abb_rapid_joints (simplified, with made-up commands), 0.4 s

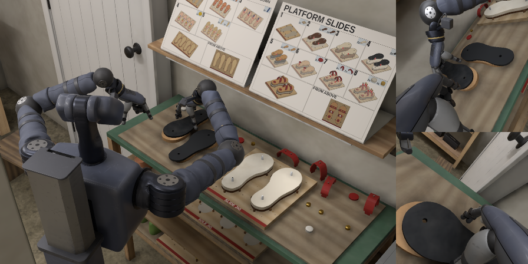R joints 78 18 -62 65 83 -72 -23, 655 -25 841, 0 0 -100, 44 90 0, 94, tips 15 -7 124, 23 101 125, 6 101 125, -10 40 66, -21 39 59. L joints 85 48 -64 114 86 -76 16, 492 111 921, 0 0 -100, -64 77 0, 63, tips 15 6 124, 15 -100 125, 6 -43 74, -10 -41 66, -22 -39 60. Torso joints 511. Base. Camera -837 -717 1991, 74 32 -59, 39 -92 -1
T_ROB_R: MoveAbsJ [78.3,17.7,-62.0,64.6,83.2,-72.2,-23.3], v10, fine, tool0;
T_ROB_R: g_MoveTo 93.9;
T_ROB_R: Set_thumb [14.6,-7.5,124.4];
T_ROB_R: Set_index [23.4,101.5,125.4];
T_ROB_R: Set_middle [6.1,101.3,125.3];
T_ROB_R: Set_ring [-9.8,40.0,66.2];
T_ROB_R: Set_little [-21.2,39.0,59.3];
T_ROB_L: MoveAbsJ [85.2,47.7,-64.2,114.2,86.0,-76.0,16.1], v10, fine, tool0;
T_ROB_L: g_MoveTo 63.2;
T_ROB_L: Set_thumb [15.1,6.5,124.4];
T_ROB_L: Set_index [14.8,-100.1,125.5];
T_ROB_L: Set_middle [5.7,-43.2,74.3];
T_ROB_L: Set_ring [-10.2,-40.5,66.1];
T_ROB_L: Set_little [-21.7,-38.8,60.0];
Set_torso [510.5];
Set_base [0.0,0.0,0.0];

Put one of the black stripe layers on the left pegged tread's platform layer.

T_ROB_R: MoveAbsJ [77.8,17.7,-62.1,64.6,83.0,-71.7,-23.5], v20, fine, tool0;
T_ROB_R: g_MoveTo 71.9;
T_ROB_R: Set_thumb [14.8,1.9,124.7];
T_ROB_R: Set_index [23.4,93.4,125.6];
T_ROB_R: Set_middle [6.1,92.4,125.3];
T_ROB_R: Set_ring [-9.9,40.0,66.0];
T_ROB_R: Set_little [-21.5,39.6,58.6];
T_ROB_L: g_MoveTo 63.3;
T_ROB_L: Set_thumb [15.3,6.5,124.4];
T_ROB_L: Set_index [14.9,-100.1,125.6];
T_ROB_L: Set_middle [6.2,-43.6,73.7];
T_ROB_L: Set_ring [-10.2,-40.6,65.8];
T_ROB_L: Set_little [-21.2,-38.8,59.5];
Set_base [0.1,0.0,0.0];
